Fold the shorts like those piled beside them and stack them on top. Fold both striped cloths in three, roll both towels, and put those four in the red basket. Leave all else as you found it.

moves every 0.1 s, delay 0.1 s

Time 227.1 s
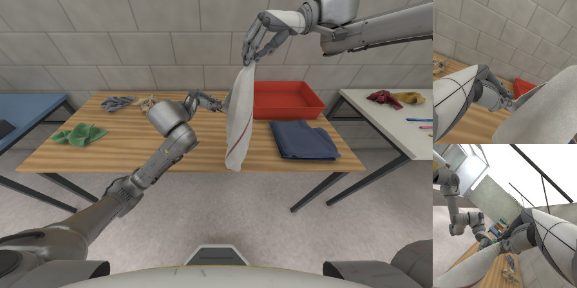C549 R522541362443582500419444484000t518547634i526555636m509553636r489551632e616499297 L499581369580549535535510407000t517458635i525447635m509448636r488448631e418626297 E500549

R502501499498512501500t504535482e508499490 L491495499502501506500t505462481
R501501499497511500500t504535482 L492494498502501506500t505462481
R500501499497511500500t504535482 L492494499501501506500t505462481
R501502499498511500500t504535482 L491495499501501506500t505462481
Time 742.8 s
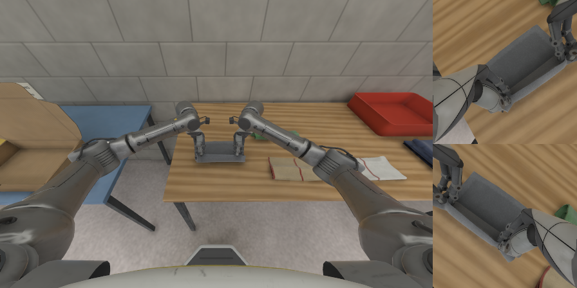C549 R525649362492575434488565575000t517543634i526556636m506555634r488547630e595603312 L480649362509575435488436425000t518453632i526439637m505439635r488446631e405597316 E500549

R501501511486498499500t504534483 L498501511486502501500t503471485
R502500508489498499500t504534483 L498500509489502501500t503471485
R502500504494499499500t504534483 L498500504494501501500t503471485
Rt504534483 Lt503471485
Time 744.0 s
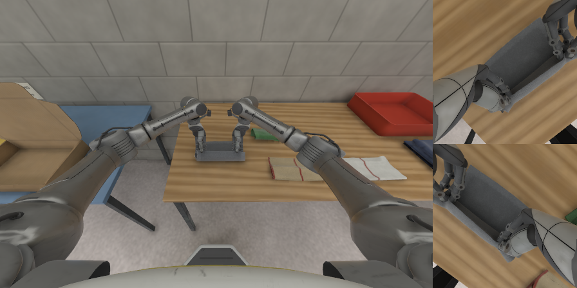C549 R525649367494557418487581558000t517543634i526556636m506555634r488547630e582597320 L480649367506558418486420442000t518453633i526439637m505439635r488446631e418592323 E500549

R502502506498499499500t504534483 L498502506497500501500t503471485
R502503506498500499500t504534483 L498502506t503471485
R502503506t504534483 L498503506t503471485
R502503506t504534483 L498503505t503471485
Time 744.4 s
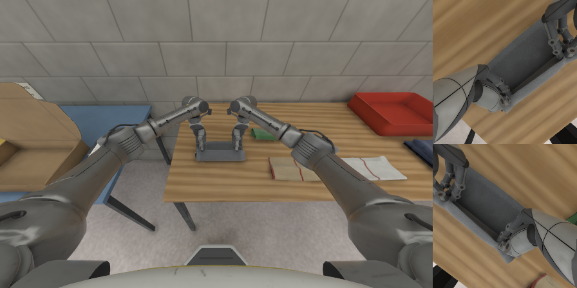C549 R525650370495554416486583554000t517543634i526556636m506555634r488547630e577595322 L480650370505554416486417446000t518453633i526439637m505439635r488446631e424591325 E500549

R502503506502500499500t504534483 L498503506t503471484
R501503506t504534483 L498503506t503471484
R502503506t504534483 L498503506502500500500t503471485
R502503506503500500500t504534483 L498503506504500500500t503471485
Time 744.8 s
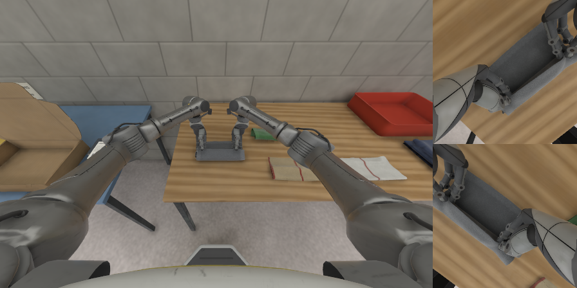C549 R525652373495555416487583555000t517543634i526556636m506555634r488547630e574594323 L480652373505554416486417446000t518453633i526439637m505439635r488446631e427590326 E500549

R502504506506501500500t504534483 L498503505506499501500t503471485
R502504505508501500500t504534483 L498504505508499501500t503471484
R502504505509501500500t504534483 L498504505509499500500t503471484
R502503505508501500500t504534483 L498503504507499500500t503471484
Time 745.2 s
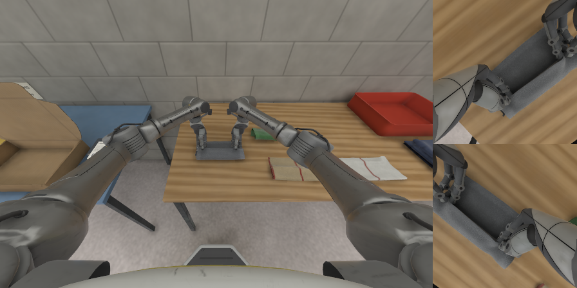C549 R525654376494560420487579560000t517543634i526556636m506555634r488547630e575595323 L480654375505560420487421440000t518453633i526439637m505439635r488446631e426591325 E500549

Rt504534483 L497501502504499500500t503471485
Rt504534483 L498500501t503471485
Rt504534483 Lt503471485
Rt504534483 Lt503471484
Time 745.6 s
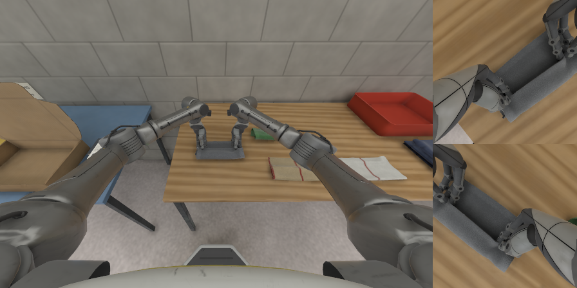C549 R525655377493565424487575565000t517543634i526556636m506555634r488547630e577596322 L480655377507565424487425435000t518453633i526439637m505439635r488446631e424592324 E500549

Rt504534483 Lt503471484
Rt504531485i494480491m500493497r500501500 Lt503474487i495522491m500509496r500499500
R501498498501500499500t501516492i497493496m501502499r500509501 L499497498502500500500t500489494i497510495m501502498r500493501
R500497498502500500500t499496499i499509500m501512501r500517502 L500496498t498509500i499496498m501493500r500489500
R500496497503501500500t498487500i500515500m501514501r500521502 L499496498502499501500t497517502i499489499m501490501r500484501
R501496498t497485501i499517500m500514502r500514501 L499496498502499501500t497519502i499489499m501490500r500488500
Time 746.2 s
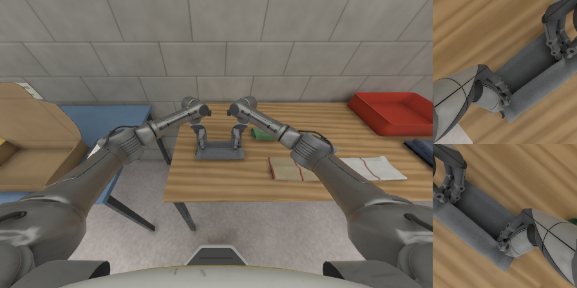C549 R525654377493566425487574566000t517543633i526559636m506559634r488556630e578596322 L480655377507566425487426434000t518454632i525438636m506437635r488440631e423592324 E500549

R501496498502500500500t498489501i499510499m500507501r500509500 L500496497502500500500i500492500m500495500
R500496497502500500500t499497500i499502499 L500496497502500500500t499504500i500498500
R500496497502500500500 L499496497502500500500
R500497499503501500500m500499500 L500497498503500500500t500499500i500501500
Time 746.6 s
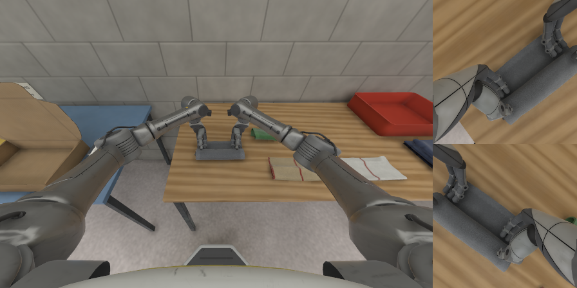C549 R525653377493568427487572568027t515529634i525573635m506572635r488571631e580597321 L480654376507568427488428432028t515472634i525427635m507428635r488428631e420592323 E500549

R500497502504501500500 L500497502504499499500t500499500
R500498504505501500500 L500498505505499499500e498497501
R500498505506501500500 L499498506506499500500
R500496504508501500500 L499495504509499500500
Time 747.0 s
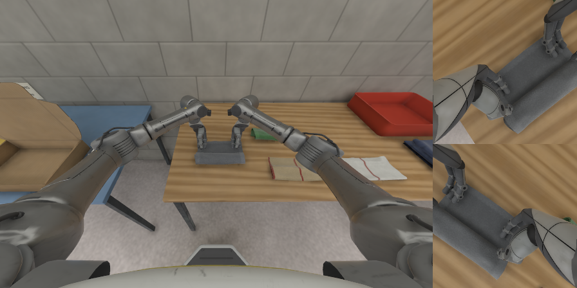C549 R525653378492572431488568572026t515530634i524572635m506571635r488572631e582597320 L480653377508572431488432428026t515471634i525428635m506428635r488428631e418592323 E500549

R501490501512501500500 L500490500512498500500
R500484497516502501500 L500485497515498499500
R501483495517503501500e525504488 L500483495517498499500
R500486493516503501500 L500485492517498499500
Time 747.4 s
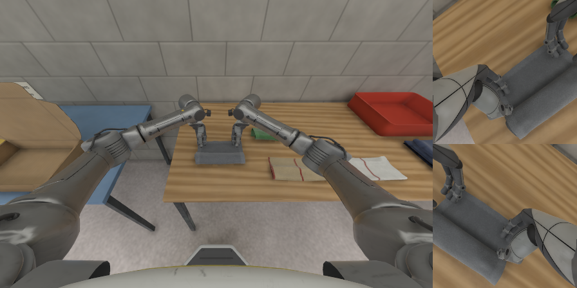C549 R525650379491582444490556583026t515530634i524572635m506571635r488572631e589599316 L480650379509582443489444418026t515470634i525428635m506428635r488428631e411592320 E500549

R500491488515502501500 L499491488516498499500
R500495484515502501500 L499496485514498499500
R500497483515502500500 L500498483514498499500
R500498483515502500500 L500497482514498499500
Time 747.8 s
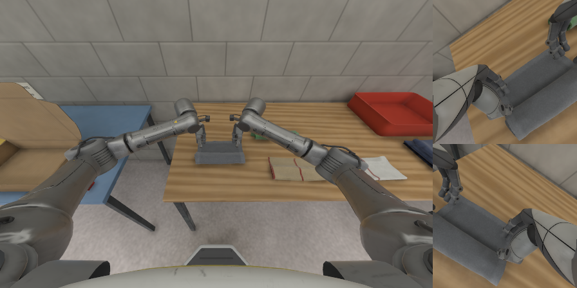C549 R525646376488593464492535593026t515530634i524572635m506571635r488572631e598602310 L480646376511593464491465407026t515470634i525428635m506428635r488428631e401596314 E500549

R500499482514502501500 L500498482515498499500
R500499482514502501500 L499499483515498499500
R500499483514502500500 L500499483514498500500
R500499486512501500500 L500499486511498500500
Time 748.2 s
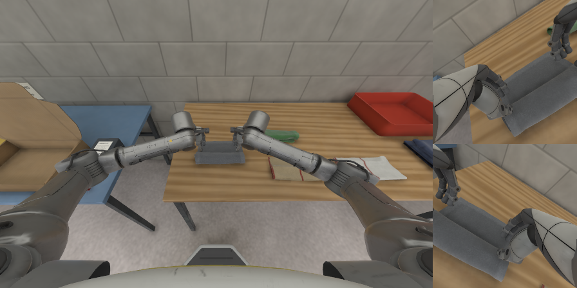C549 R525645371486598485495514599026t515530634i524572635m506571635r488572631e605609301 L480645370513598486494486401026t515470634i525428635m506428635r488428631e394602307 E500549

L500500492506499500500e496505493
Le499500499
R500500500
hold
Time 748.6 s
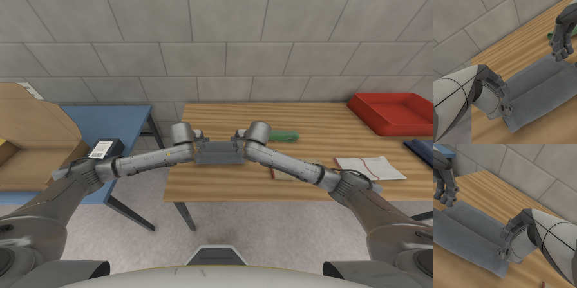C549 R525645368486599496496503600026t515530634i524572635m506571635r488572631e606612297 L480645368514599496496497400026t515470634i525428635m506428635r488428631e392605304 E500549

hold
hold
R500498498 L500498499
hold
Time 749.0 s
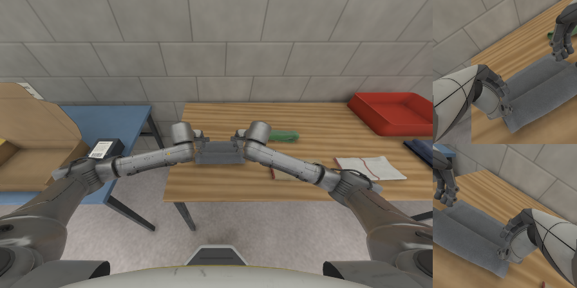C549 R525645368486599496496504600026t515530634i524572635m506571635r488572631e606612297 L480646368514599496496496400026t515470634i525428635m506428635r488428631e393605303 E500549

hold
hold
R501502493506501500500t499496500i500504500m500504500r500504500 L502502492506499499500t499504500i500496500m500496500r500496500
R502505486512502500500 L503504485512498499500
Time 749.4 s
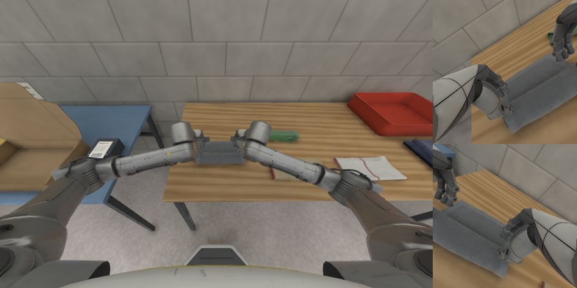C549 R525645368486599496496503600026t515530634i524572635m506571635r488572631e607612297 L480645368514599496496497400026t515471634i525428635m506428635r488428631e393605303 E500549

R502506481514502501500 L502506480514498500500
R501506482514502501500 L501506480514498500500t500501500
R501507483514502500500 L500508482514498499500
R499508484514502500500e502517473 L500509483514498499500e497518478
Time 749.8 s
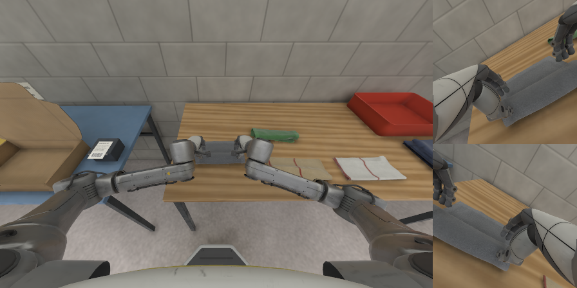C549 R526648362486598516499484599033t515526634i524576635m507575635r488576631e609619287 L481648362514598516499516401034t514474634i525424635m506424635r488424632e391613296 E500549

R499508484514502501500e502516473 L500508483514498500500
R500509484513502501500 L500507484513499500500
R500510489509501500500 L500510488508499499500
R499512495 L500512494
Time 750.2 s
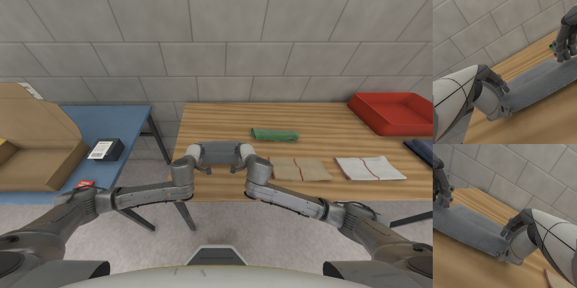C549 R526651357486593534502466594033t515526634i525576635m507575635r488576631e610626276 L480651356514593534501534406034t514474634i525424635m506424635r488424632e390620287 E500549

R499513499 L500513499501500500500
R500512500 L500512500
R500508499 L500509500
R501505499 L500505499
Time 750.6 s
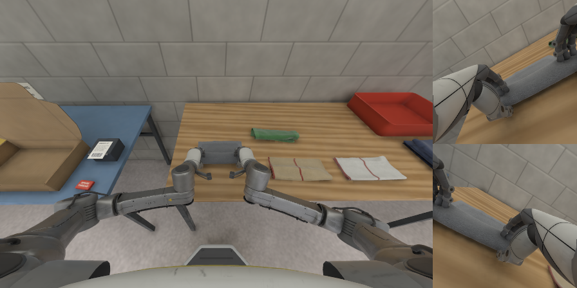C549 R525656357486592536502464593033t515526634i525576635m507575635r488576631e609628272 L481656356514592536502536407034t514474634i525424635m506424635r488424632e391623283 E500549

R500504499 L500503499
R500504499 L500503499
hold
Rm500501500 L500501499
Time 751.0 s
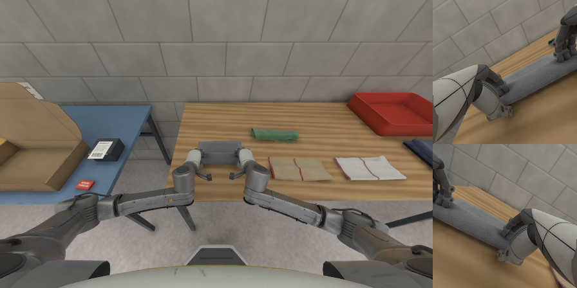C549 R525657357486592536502464593033t515526634i524576635m507575635r488576631e608629271 L481658356514592536502536407034t514474634i525424635m506424635r488424632e391624282 E500549

Lr501500500
hold
Rt500501500i500499500m500499500r500498500 Lt500499500i500501500m500501500r500502500
R500501500500500500500t501504500i500496500m500496500r500495500 L500500500t501496500i500504500m500504500r500505500
R500501501501500500500 L500500501502500500500r500505500
R500501501502501500500t501504500i500496500m500496500r500495500 L500500501503500500500t501496500i500505500m500504500r500506500
R500501500503501500500t500503500i500496500m500496500r500495500 L500501500503500500500t501497500i500505500m500504500r500506500
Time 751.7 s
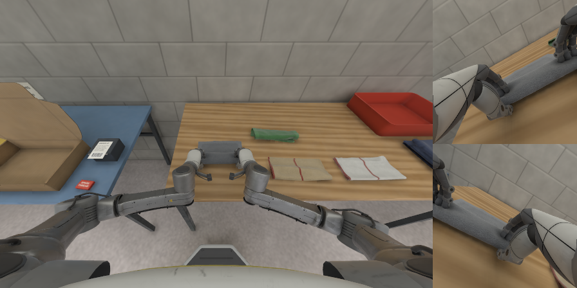C549 R525657357486592537502463593028t515529634i525573635m507573635r488573631e608629271 L481658356514592537502537407028t515471634i525427635m506426635r489427632e391624282 E500549

R500501500503501500500i500496500r500495500 L500501500503499500500t500497500i500505500m500504500r500506500
R500501500503500501500t500503500i500495500m500496500r500494500 L500501500503499499500t500497500i500505500m500504500r500506499
R500501501503500501500i500495500m500496500r500494500 L500501500503499499500t500497500i500505500m500505500r500507499
R501501501503500500500t500503500i500495500m500496500r500494500 L500500500503500500500t501497500i500506500r500507499
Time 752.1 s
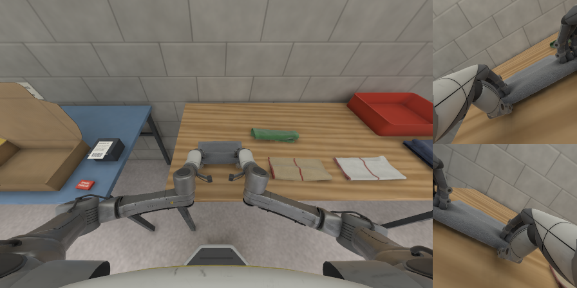C549 R525657358486590541503459591022t515531634i525569635m507570635r488568632e608630270 L481658357514590541502541409021t516468634i525432636m506430635r489433632e392625281 E500549

R500501500502501500500t501503501i500494500m500496501r500494499 L500500500503500500500t501496500i500506499m500505500e500499501
R500501500502501500500t501504500i500494499m500496500r500493499 Li500507499m500505500r500506500
Rt501505500i500493499m500495500r500493499 L500501500501500500500t501496500i500506499m500505500r500506500
Rt501506500i500493500m500494500e501498502 Lt501495500i500505500m500505500r500506500
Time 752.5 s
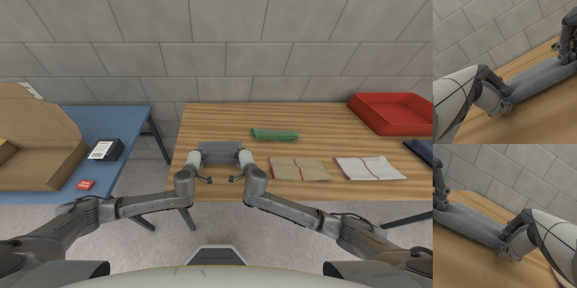C549 R525657358486589544503456589015t516534635i525564636m507565636r488562632e607631268 L481658357514588545503545411012t516465634i525437636m507435635r489439632e392625280 E500549

Rt501506500i500494500r500493499 Li499506500m500506500r500507499
Rt501508499i499493499m500494499r500493499 Lt501493500i499506500m500506500r500508499
R500502499500500500500t501505499i499491498m499493499r500493499 Lt500498499i499508499m500507499
Rt501504499m499493499r500498499 Lt501494498m500503498
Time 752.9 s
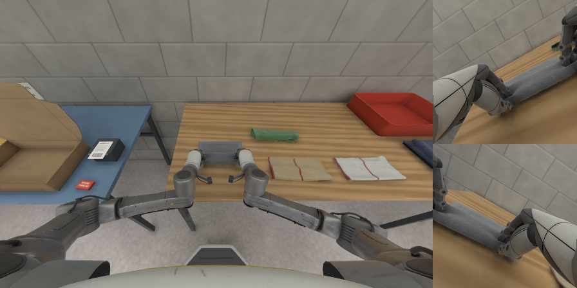C549 R525657359486588545503455589009t516535636i526560637m507562636r488558632e608631269 L480658358514588545503545411009t516465635i525441637m507439637r489443633e392625281 E500549

Rt502512497i499494498m499496498r500496498 Lt502480494i498512496m499507497r500506497
R501502499t503526492i497488495m500493496r501495498 Lt504467488i496517493m499510495r500507497
Rt505538484i495481491m499489494r501494497 Lt505459482i494522490m499513494r500508496
Rt505541481i495479490m499488494r501494497 Lt505460482
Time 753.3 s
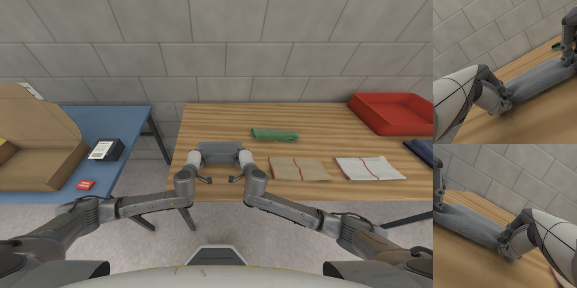C549 R525657359486588545503454589006t516536636i526556636m507560636r488556632e608631269 L481657358514588545503545411005t516463635i526444636m507440636r488446632e392625281 E500549

Rt505539481m499488494r500494497 Lt505461482
Rt505539481r500496498 Lt505461481m499514493
R501501500497500500500t505538481i496478489 L500501500497500500500t505460481
R501497501491499500500t505538481 L500498501491501500500t505460481
R501495502486499500500t505538481 L500495502486502500500t505461481i493522489
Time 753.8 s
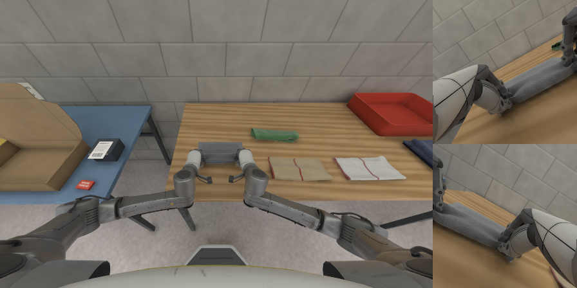C549 R525657359486589544503456590003t517539635i524557636m506559636r489554631e608631269 L481657358514589544503544410004t516462635i527444636m507440636r488448632e392625281 E500549

R501493503484498500500t505538482 L500493502485502501500t505460481m498515493
R501492502484498499500t505538482 L499491502485502501500t505460481
R501490501485498499500t505538482e504482528 L499491502484502501500t505460481e498481523
R500491501485498499500t505538482 L499491502484502501500t505460481i494522490e499480524
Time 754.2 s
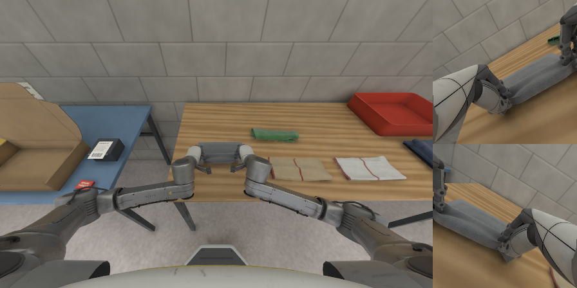C549 R526655359485596525500475597002t517539635i524556636m506559635r489553630e609625277 L480655358515596526500526403003t516462635i526445636m506441636r488451630e391620287 E500549

R501492502485498499500t505538482 L500492502485502501500t505460481e500481522
R501492503485498499500t505538482 L500492503486502501500t505460481
R500492503486498500500t505538482i496478490 L499492503486502501500t505459481
R500493503486498500500t505538482 L499493503485502501500t505459481
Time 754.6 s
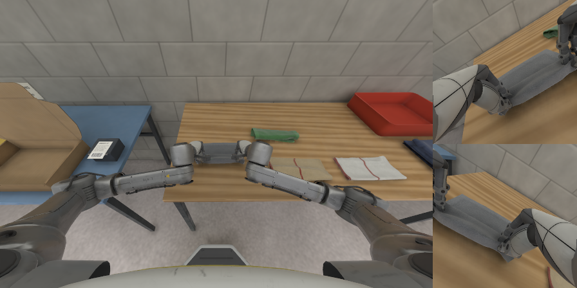C549 R526652359486599504497496600002t517539635i524556636m506558635r489552630e610618287 L481652358514599504497505400003t516463635i525446636m506442636r488452630e391613295 E500549

R500493503485498499500t505538482 L499494503485502501500t505459481
R501493502485498499500t505538482m500489495 L499494504485502501500t506459481
R501493503486498499500t505538481 L499493504486502500500t506459481
R501494504485498499500t505538481 L499494505485502500500t506459481
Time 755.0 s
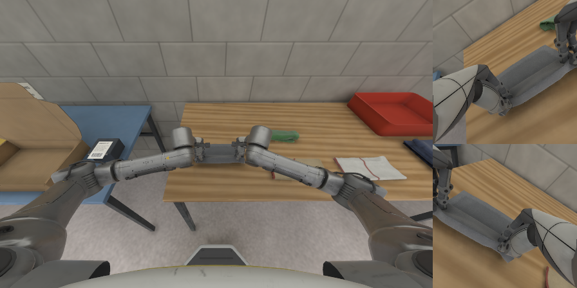C549 R526650359487598483494517598001t517539635i524556636m507557635r489551629e608612295 L480650358513598483494483402003t516463636i525446636m506443636r488452629e392606302 E500549

R500496506484498499500t505539481 L499496506484502501500t506459481
R501497508483498499500t505539481 L499497508483502501500t506459481
R501498508483498500500t505539481 L499498509483503501500t506459480
R501497508483498500500t505539481 L499498509482503501500t506459480
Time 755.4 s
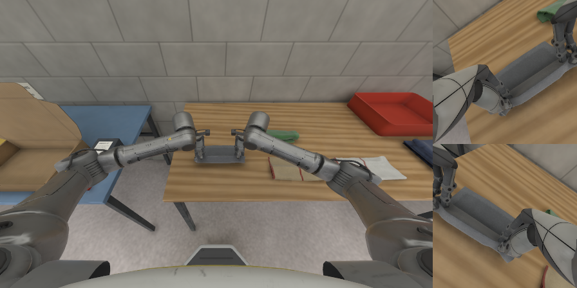C549 R526648360489591461492539592001t517539635i524556636m508556635r489551629e605606303 L480649360512591461491461408002t516463636i525447635m506443635r488453629e396600309 E500549

R501498508482497499500t505539481i496478489 L499498509482502501500t506459481
R501498509483497499500t505539481 L499498509484502501500t506459481e521485519
R501500510485498499500t505539481 L499500509486502501500t506459481
R501501510487498499500t505539482i495478490 L499501510487502501500t506458481
